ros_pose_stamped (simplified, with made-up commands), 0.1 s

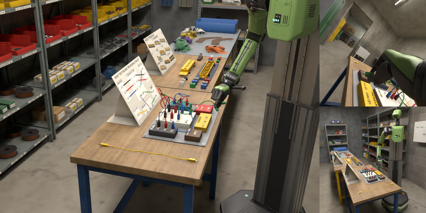R 221 -244 926, 60 13 -79, 76 20 61, 1, tips 17 36 125, 16 59 126, 7 45 62, -11 43 56. Base. Camera 1621 854 1676, -62 -68 -40, -74 67 1
pose: {position: {x: 0.2212, y: -0.2437, z: 0.9256}, orientation: {x: 0.582, y: 0.746, z: 0.250, w: 0.207}}
gripper: {position: 0.0012}
thumb: {thumb_x: 0.0166, thumb_y: 0.0359, thumb_z: 0.1247}
index: {index_x: 0.0158, index_y: 0.0589, index_z: 0.1256}
middle: {middle_x: 0.0068, middle_y: 0.0454, middle_z: 0.0623}
ring: {ring_x: -0.0108, ring_y: 0.0432, ring_z: 0.0556}
base: {forward: 0.0000, left: 0.0000, turn_left: 0.000}

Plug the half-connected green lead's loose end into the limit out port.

pose: {position: {x: 0.1978, y: -0.2629, z: 0.9215}, orientation: {x: 0.535, y: 0.780, z: 0.216, w: 0.242}}
gripper: {position: 0.0000}
thumb: {thumb_x: 0.0177, thumb_y: 0.0471, thumb_z: 0.1213}
index: {index_x: 0.0167, index_y: 0.0480, index_z: 0.1225}
middle: {middle_x: 0.0068, middle_y: 0.0454, middle_z: 0.0622}
ring: {ring_x: -0.0108, ring_y: 0.0433, ring_z: 0.0556}
